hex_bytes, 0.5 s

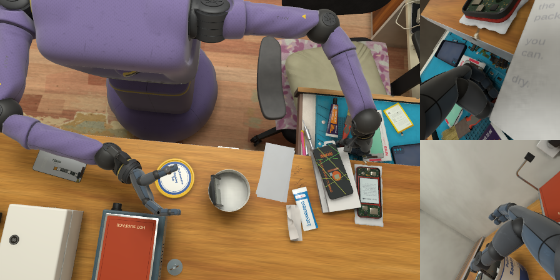R -77 828 86, 98 -20 4, 4 0 -100, 83, tips 17 -11 104, 26 92 107, 7 92 107. L 460 1104 255, -33 94 13, -87 -35 35, 9, tips 16 -11 107, 26 -36 98, 7 -36 98. Camera 1111, 1 97 24, 100 -1 0

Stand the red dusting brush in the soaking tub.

800800800800800800000800800800800800800800800800800800800800800800FFF7C476C7DB80080080080080D7FD
